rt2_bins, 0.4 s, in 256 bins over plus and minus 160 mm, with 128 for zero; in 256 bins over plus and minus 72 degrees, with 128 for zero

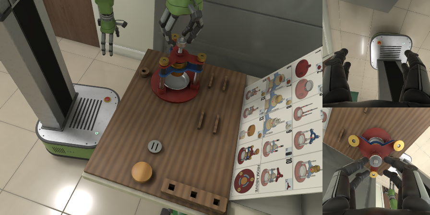R 545 -198 1066, 0 0 -100, -89 -45 0, 34, tips 19 -25 147, 18 25 147, -18 25 146, -18 -24 146. L 209 161 696, 0 0 -100, 0 -100 0, 126, tips 18 74 147, 18 -74 147, -18 -74 147, -18 74 147. Base. Camera 536 -793 1526, -2 58 -81, 99 12 6

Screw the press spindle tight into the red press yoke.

0 122 117 128 128 128 219 186 128 128 128 128 128 128 128 128 128 128 128 128 128 128 128 128 128 128 0 128 128 128 128 128 128 128 128 128 128 128 128 128 128 128
